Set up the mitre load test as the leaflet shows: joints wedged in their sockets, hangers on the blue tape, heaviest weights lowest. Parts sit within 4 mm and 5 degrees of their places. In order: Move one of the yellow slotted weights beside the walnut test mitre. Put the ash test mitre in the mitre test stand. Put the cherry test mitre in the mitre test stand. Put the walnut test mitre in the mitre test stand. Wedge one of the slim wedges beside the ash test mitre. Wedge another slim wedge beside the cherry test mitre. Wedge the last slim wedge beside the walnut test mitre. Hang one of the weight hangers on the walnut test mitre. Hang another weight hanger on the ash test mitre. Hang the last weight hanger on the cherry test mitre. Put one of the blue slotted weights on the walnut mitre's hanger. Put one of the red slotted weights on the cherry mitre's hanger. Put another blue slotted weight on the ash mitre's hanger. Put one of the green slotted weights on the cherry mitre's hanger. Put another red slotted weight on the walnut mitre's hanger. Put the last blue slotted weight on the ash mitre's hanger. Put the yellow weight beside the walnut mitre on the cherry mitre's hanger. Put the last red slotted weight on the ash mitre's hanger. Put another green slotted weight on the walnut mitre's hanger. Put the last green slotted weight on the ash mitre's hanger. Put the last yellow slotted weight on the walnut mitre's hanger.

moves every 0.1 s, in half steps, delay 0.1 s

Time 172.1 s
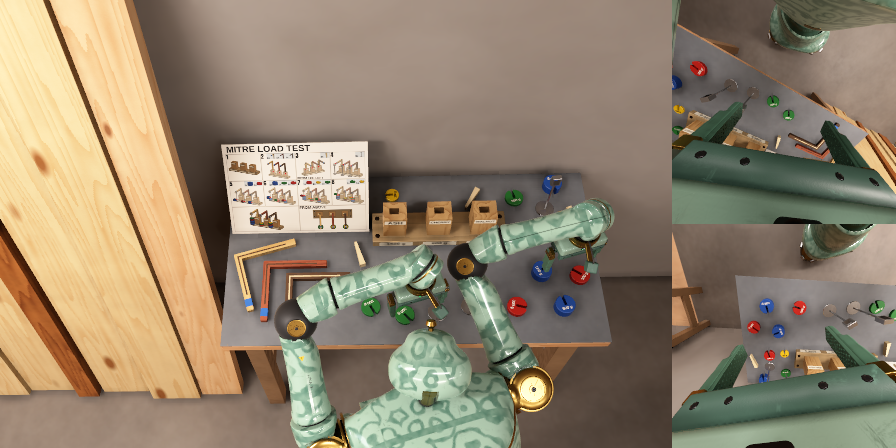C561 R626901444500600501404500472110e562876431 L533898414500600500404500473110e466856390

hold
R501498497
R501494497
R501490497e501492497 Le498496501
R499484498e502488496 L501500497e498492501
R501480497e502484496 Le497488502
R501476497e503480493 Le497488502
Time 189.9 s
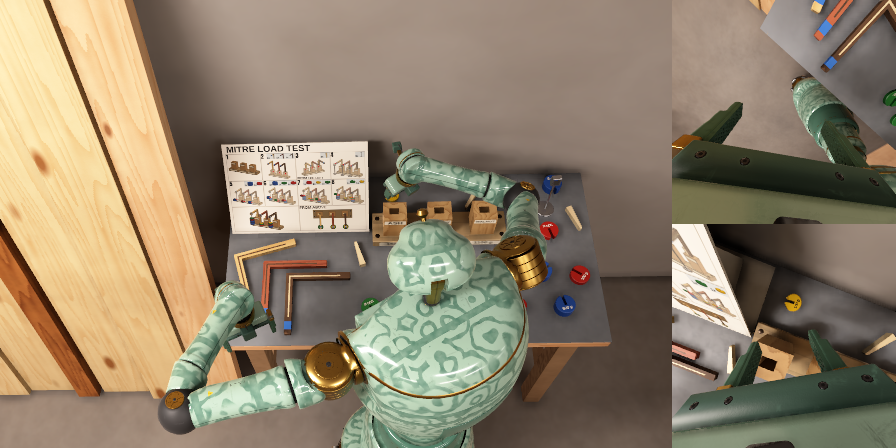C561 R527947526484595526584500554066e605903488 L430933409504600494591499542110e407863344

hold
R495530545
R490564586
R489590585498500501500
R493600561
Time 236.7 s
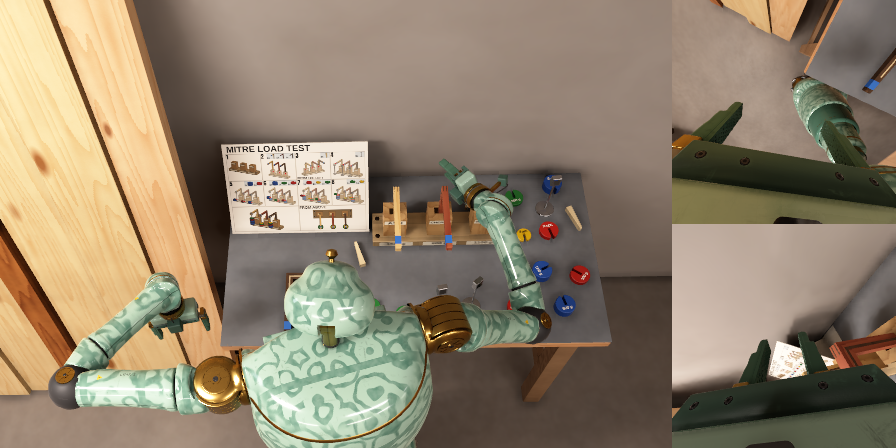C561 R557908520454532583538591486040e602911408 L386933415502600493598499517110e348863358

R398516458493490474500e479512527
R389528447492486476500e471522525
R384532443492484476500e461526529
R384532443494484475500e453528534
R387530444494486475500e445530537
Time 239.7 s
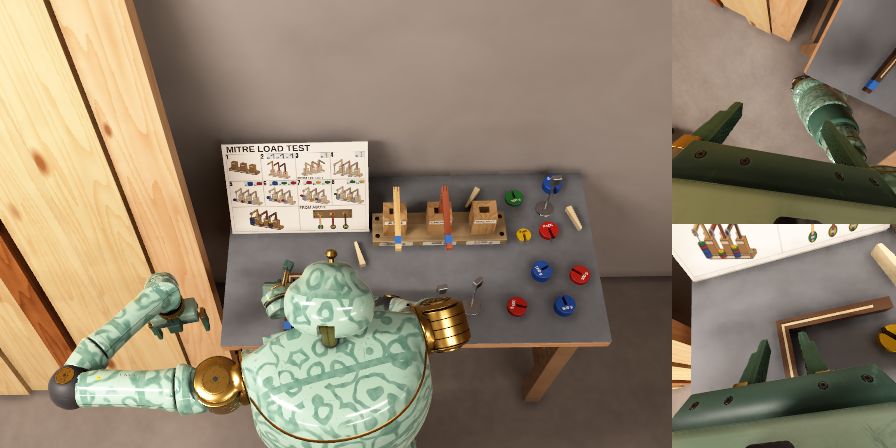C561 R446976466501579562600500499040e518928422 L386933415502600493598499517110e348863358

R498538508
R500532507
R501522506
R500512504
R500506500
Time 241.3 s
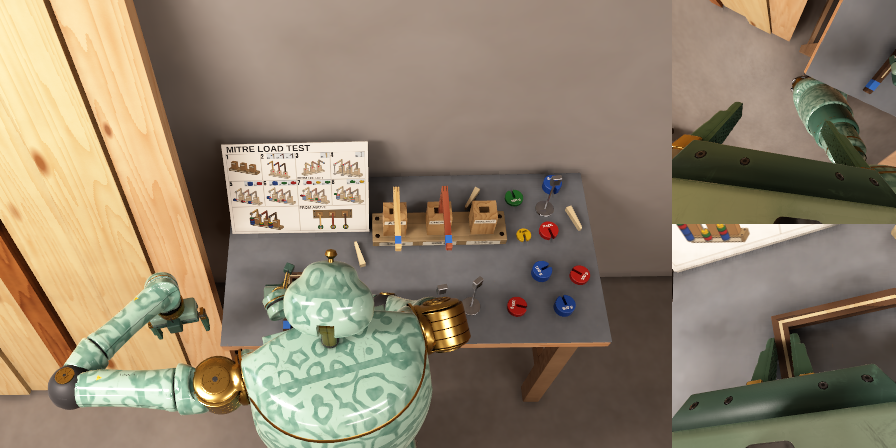C561 R446983469500579561600501499019e516927423 L386933415502600493598499517110e348863358

R482410523486496523500
R475396535481494533500e526482541
R468386539477494538500
R466378543474492542500
R467380542474492545500
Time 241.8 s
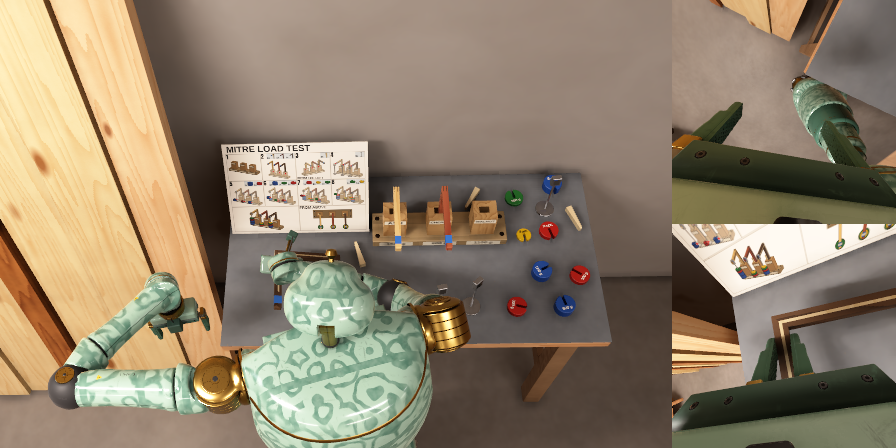C561 R439957476476585547596527500019e522924431 L386933415502600493598499517110e348863358

R470380542475492544500
R478384540478492544500
R497392537483494544500
R517400534487496546500
R540412529493496545500e554510506
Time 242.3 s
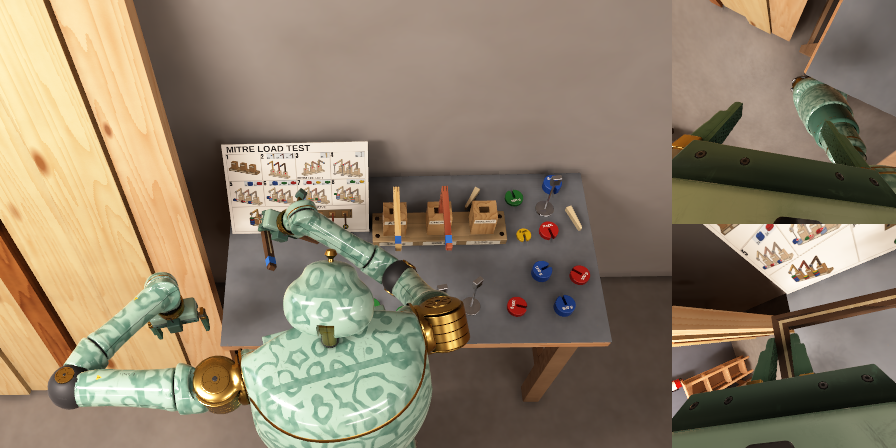C561 R435927487440575527578563497019e525917441 L386933415502600493598499517110e348863358

R559424527497498544500e566522492
R582436522503500546500e582532477
R599444518508502547500e593538463
R612450520512504545500e594538450
R616452519510504543500e587530447
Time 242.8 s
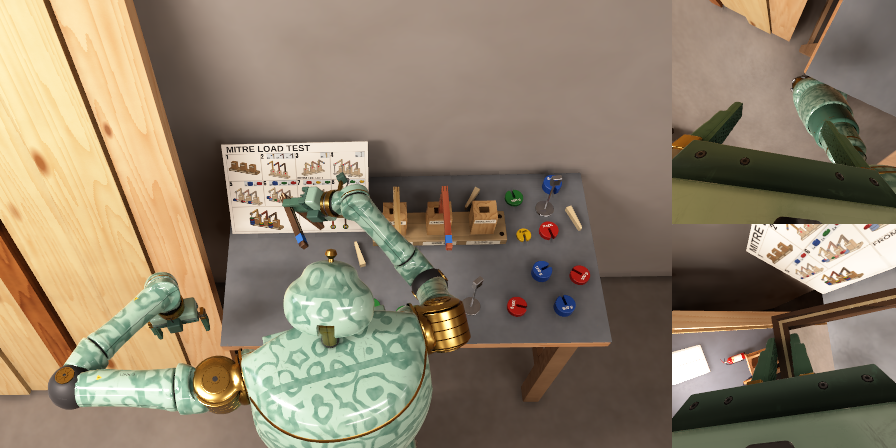C561 R455908493415544528546589498019e544923438 L386933415502600493598499517110e348863358

R618452523511504540500e579520448
R619452524512504537500e567514453
R620450529511506536500e557508462
R616450531510506534500e546504471
R618448534509506532500e536498482
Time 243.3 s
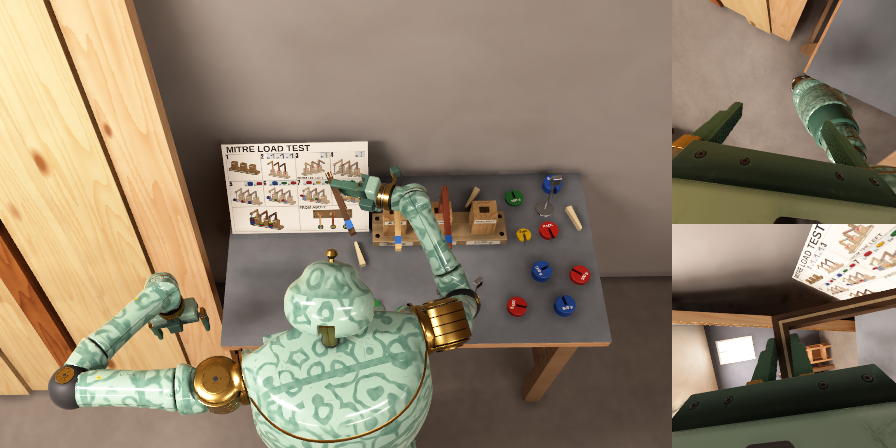C561 R486895501407510535513599506019e563927427 L386933415502600493598499517110e348863358

R620448538509506530500e527494490
R621454535508506528500
R622460532508508528500
R624466528509510525500
R626476525508512524500
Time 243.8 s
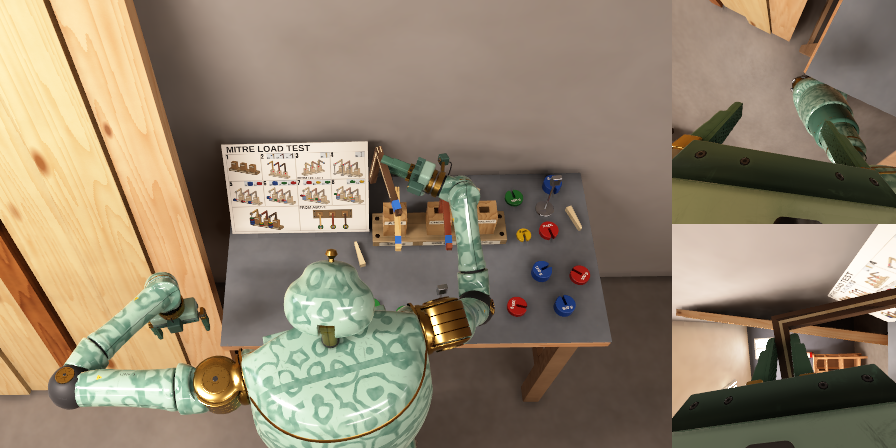C561 R519882510410482541487598514019e572926424 L386933415502600493598499517110e348863358

R628488519507514522500
R627500515504514518500
R625516507500514512500
R618534497494514501500
R609556486486512490500
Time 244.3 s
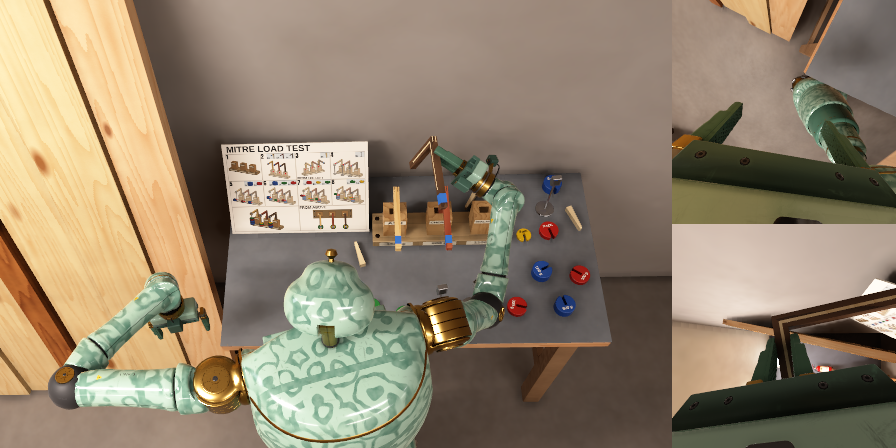C561 R552881513420468550475594521019e577924421 L386933415502600493598499517110e348863358

R602572478479510482500
R594586474475510475500
R586590472475510471500
R565572476479506478500
R543550482485504483500
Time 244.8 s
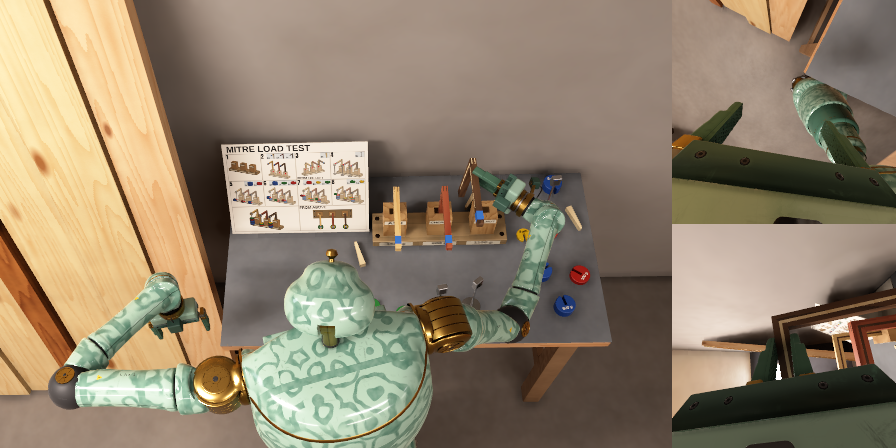C561 R578901507421493561495600505019e590920410 L386933415502600493598499517110e348863358

R521526492
hold
hold
hold
hold
R523502500498502501500
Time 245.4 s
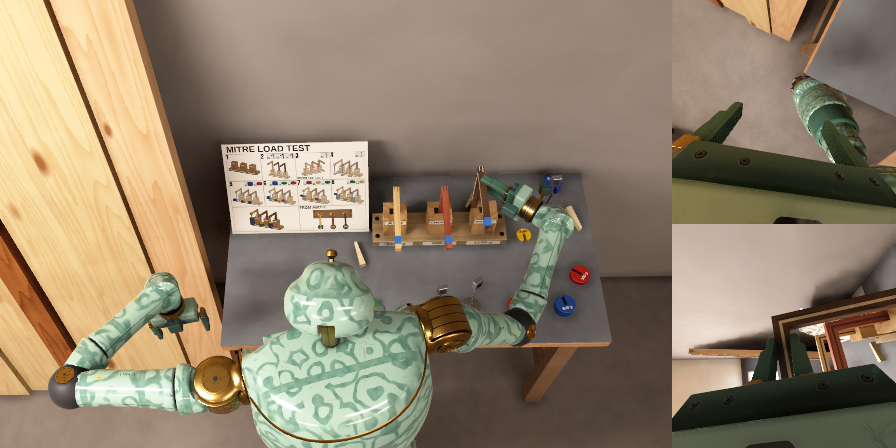C561 R582905506422499562500600501019e594919407 L386933415502600493598499517110e348863358

R548504498496502500500
R554504499
R545506500
R525512498e499498510
R509516499500502500500e488510507
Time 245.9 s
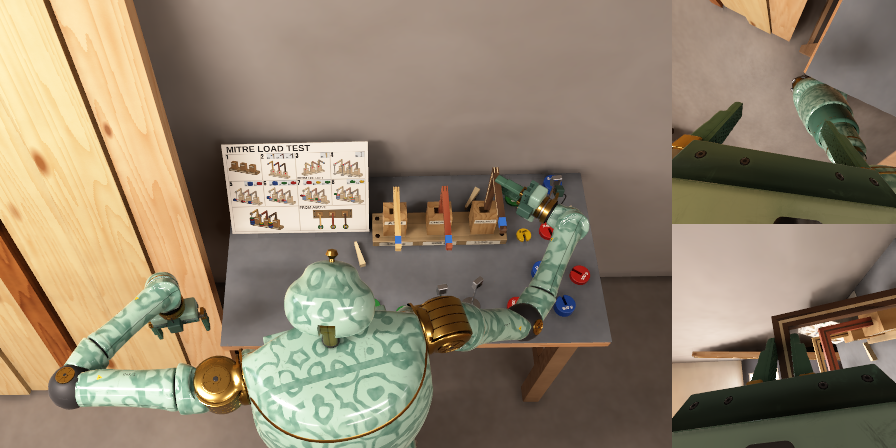C561 R592907506422500563500600499019e597915409 L386933415502600493598499517110e348863358

R500522500
R500522500
R499514498
hold
hold
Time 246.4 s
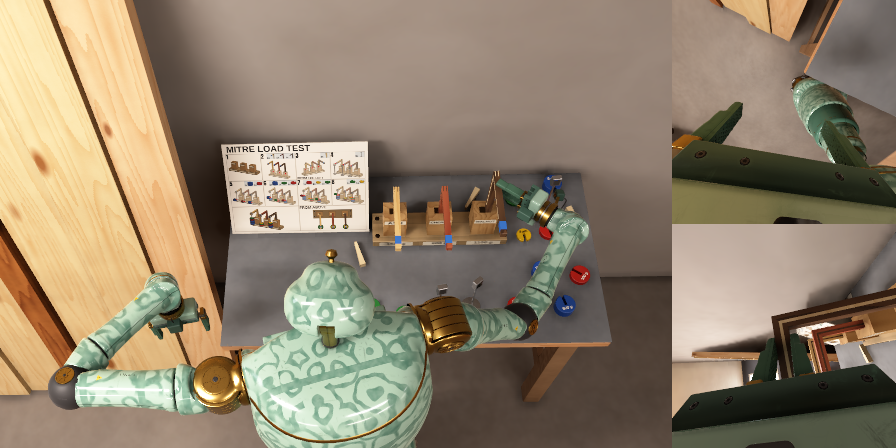C561 R592911505423500564499600500019e595917411 L386933415502600493598499517110e348863358

hold
R500518500497500499500
R498532501498500497500
R497544502497500495500
R496556505493500493500
R499558506
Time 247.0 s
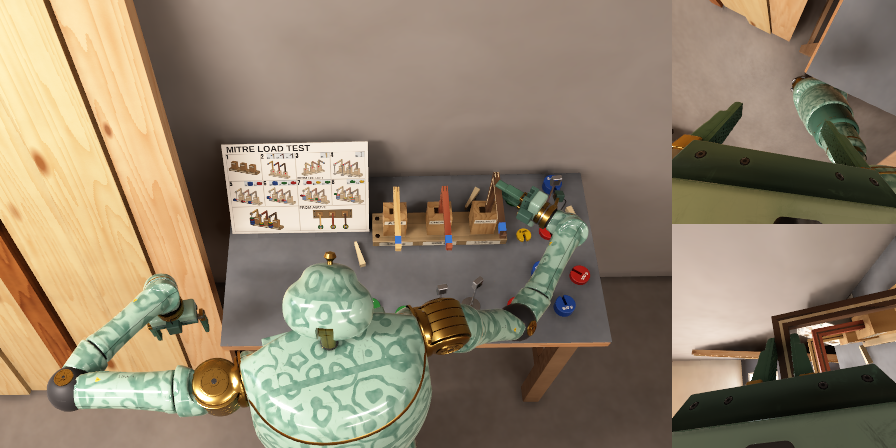C561 R592911505423498564499600502019e594917411 L386933414502600494598499517110e348863358

R506508510498500501500
hold
hold
hold
hold
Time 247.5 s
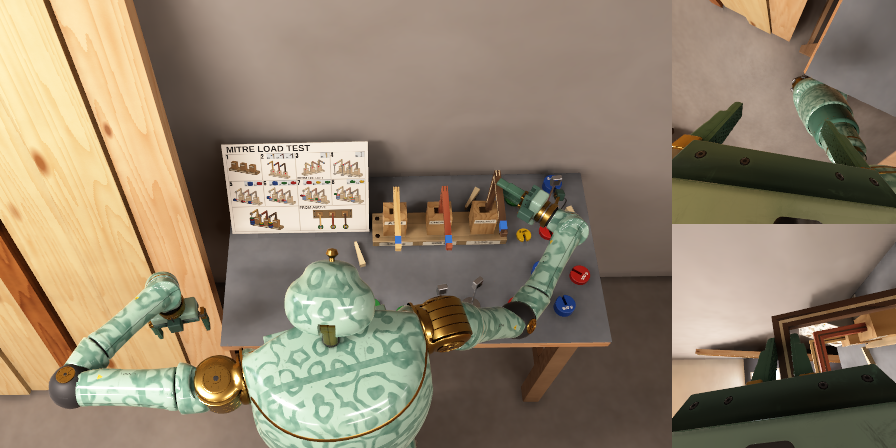C561 R593911506423496564498600503019e594917412 L386933415502600493598499517110e348863358

R500506500
R499494503494500499500
R496482500492498498500
R483474499493498497500
R466478498
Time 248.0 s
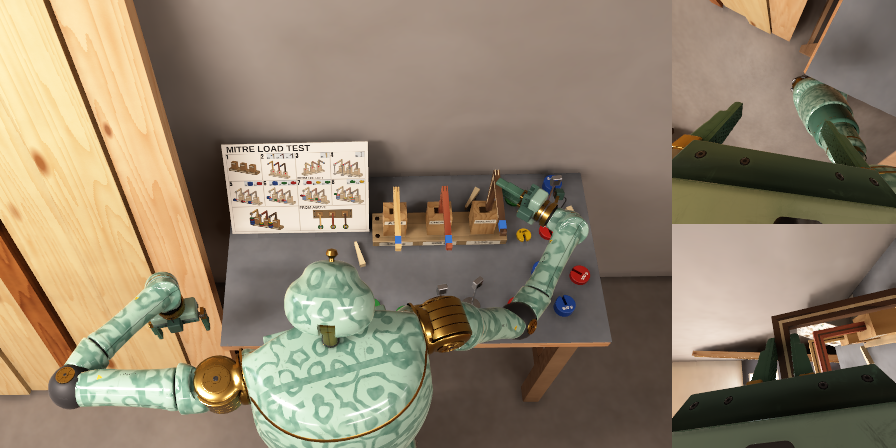C561 R592910506423499564499600500019e595917411 L386933415502600493598499517110e348863358

R451486500502498499500
R446494501
R464496499
hold
R499498498
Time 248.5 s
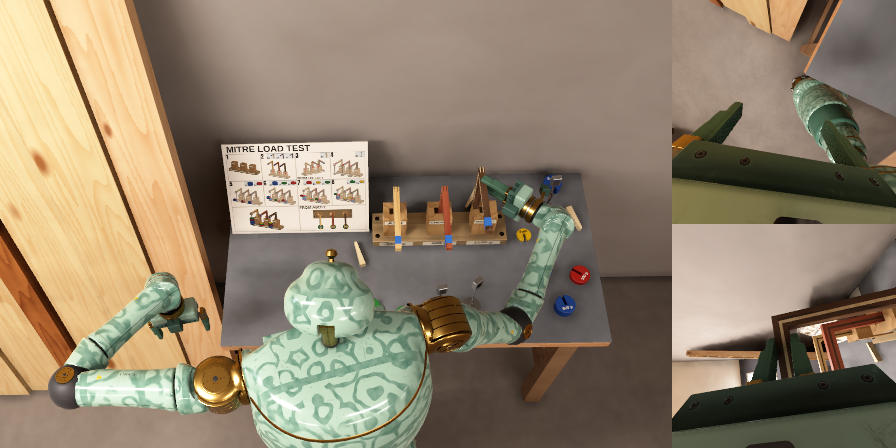C561 R582906506422501563501600500019e592920409 L386933415502600493598499517110e348863358

R500500500
hold
hold
R499500498
hold
hold
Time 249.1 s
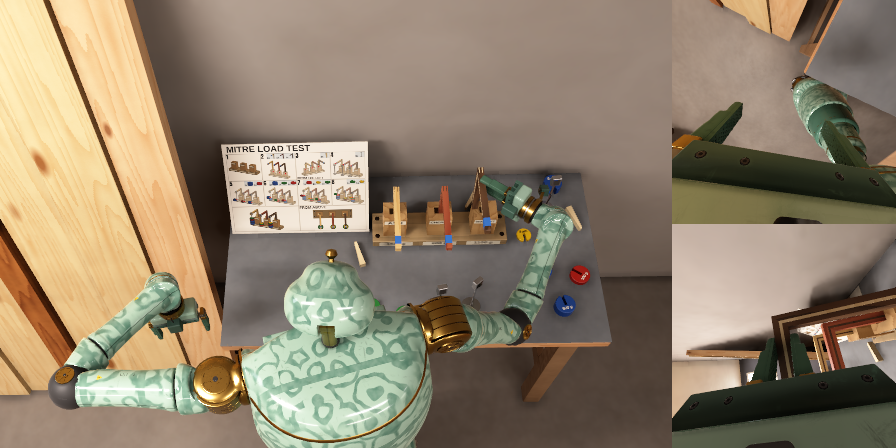C561 R581906506422501563501600500019e592920409 L386933415502600493598499517110e348863358

hold
R525498498501500502500
R548496498499502503500
R556498498
R544502498
R525508498
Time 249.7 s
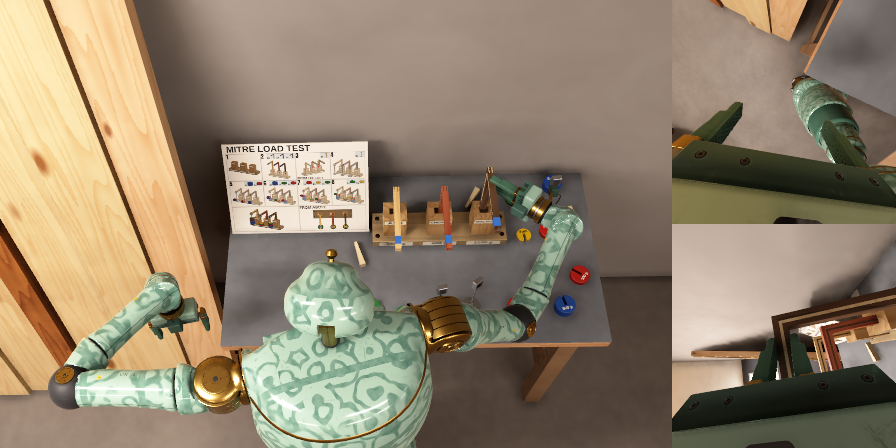C561 R589906506422500563499600499019e594917410 L386933415502600493598499517110e348863358

R509514499
R502520499
R500522500
R499514498
R499504498
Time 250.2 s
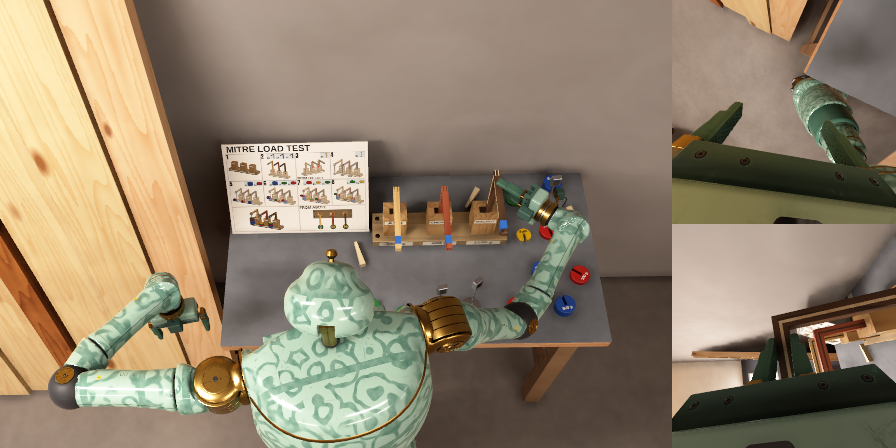C561 R592910505423500563499600500019e595917411 L386933415502600493598499517110e348863358

R499502498498500501500
R500502500
R500504500
R498516501497500499500
R496528500498500497500
R496542500
R498552504495500496500
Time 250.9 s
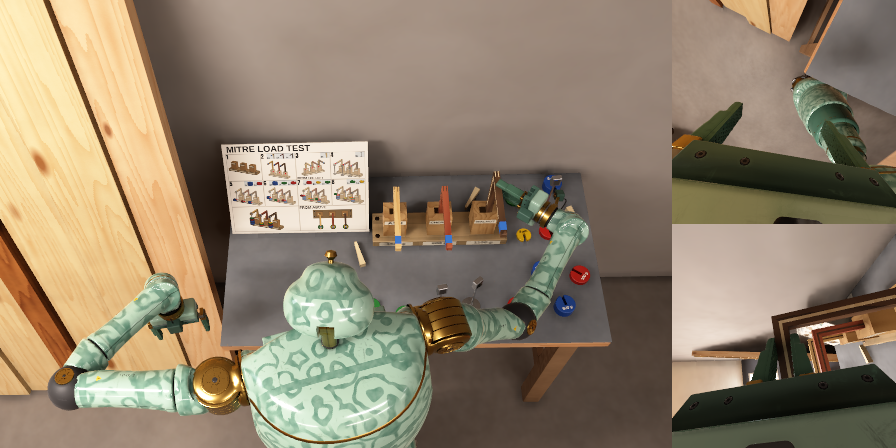C561 R592911505423499564499600501019e594917411 L386933414502600493598499517110e348863358

R500554507
R499554510
R506508510498500501500
hold
hold
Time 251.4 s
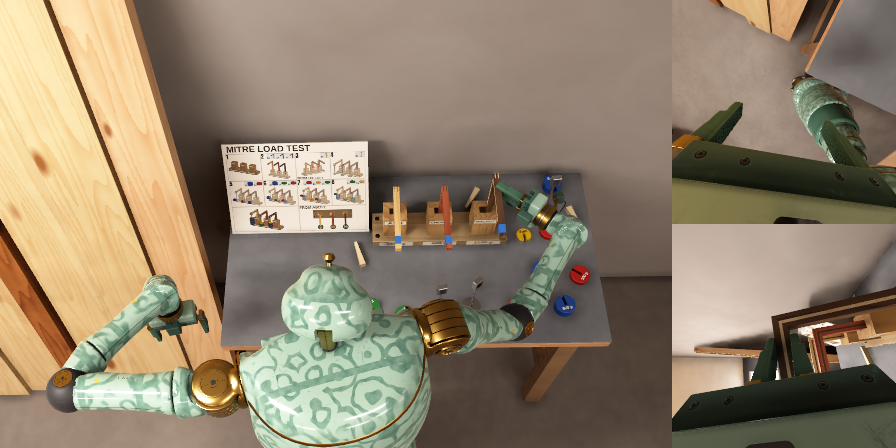C561 R592911504423496564498600504020e593918412 L386934414502600494598499517110e348863358

hold
hold
hold
R502506503
R501504502
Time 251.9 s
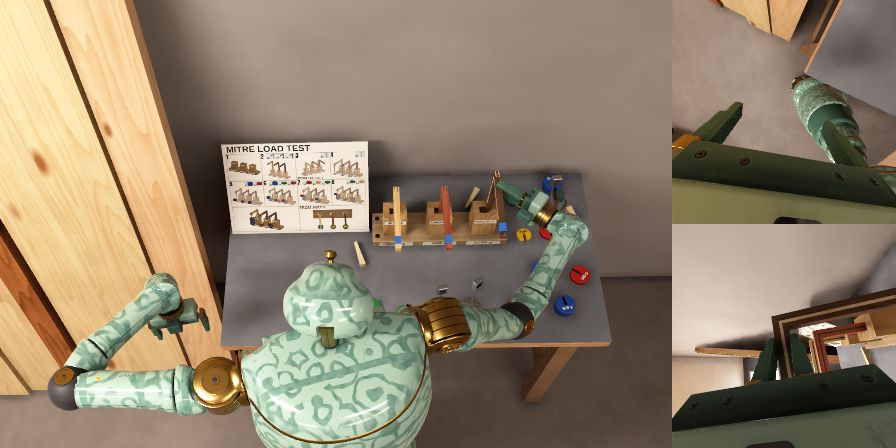C561 R593911505423496564498600504019e593918412 L386933415502600493598499517110e348863358

R500502500
hold
R500494500497500499500
R498480501493500497500
R489472502493500497500
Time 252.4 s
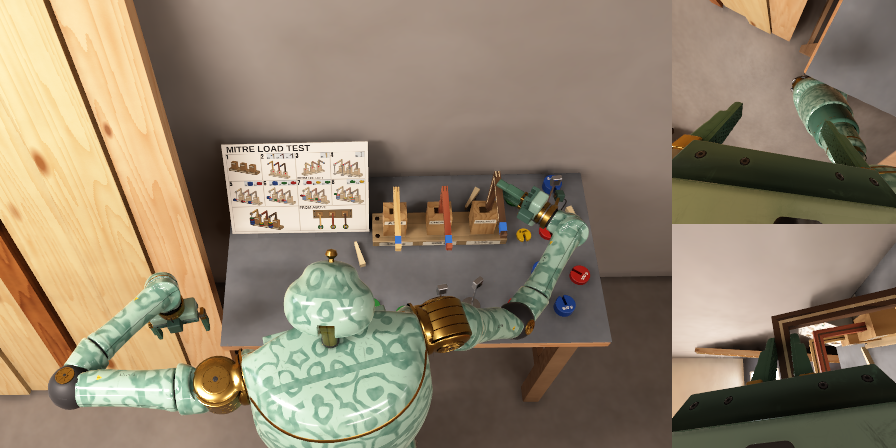C561 R593911505423496564498600503019e593918411 L386933415502600493598499517110e348863358

R475476502495498496500
R458488501
R446498501
R451502500500498500500
R474500500
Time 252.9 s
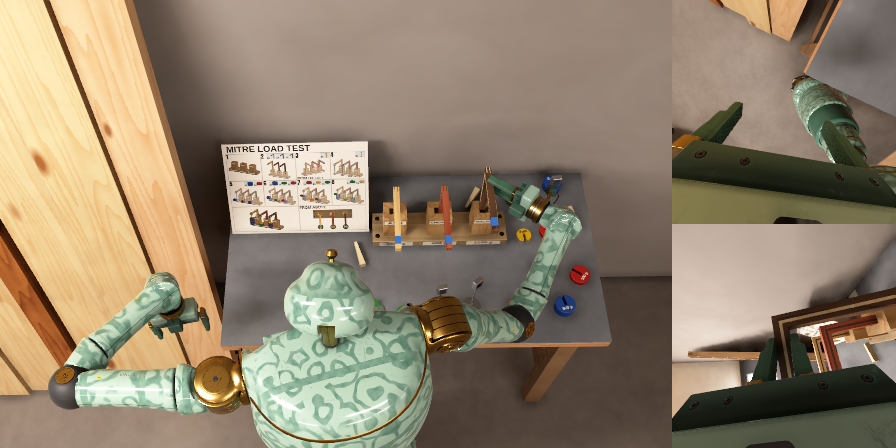C561 R585907506422501563501600499019e592919409 L386933415502600493598499517110e348863358

hold
hold
hold
R522496498500502500500
R547494496
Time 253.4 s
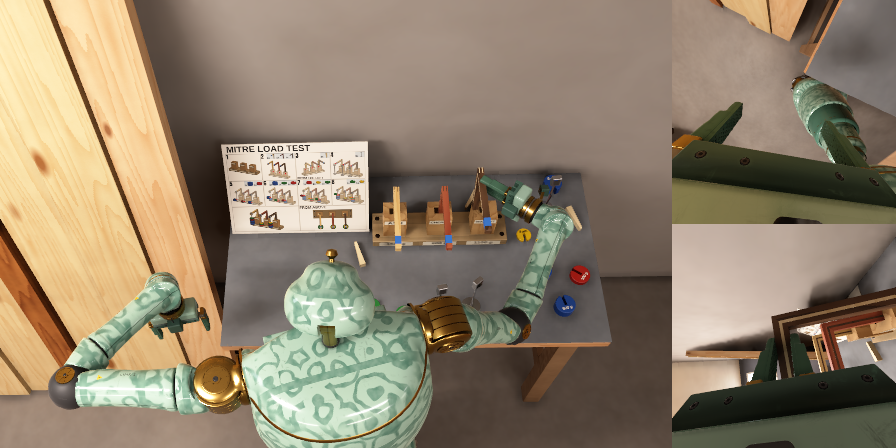C561 R581907506422501562501600499019e591920409 L386933415502600493598499517110e348863358

R554498496501502502500
R546502497
R525508498
R509514499498500501500
R500520500
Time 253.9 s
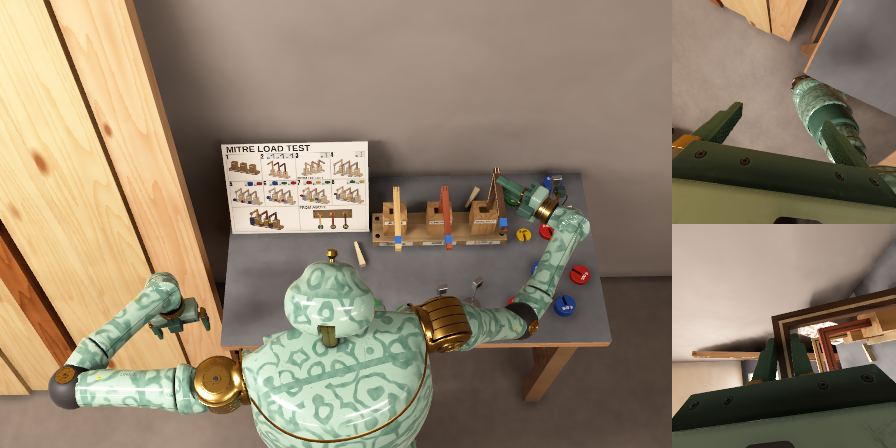C561 R592907505423500563500600500019e595916411 L386933415502600493598499517110e348863358

R500522500
R500514500
hold
hold
R498516501499500498500
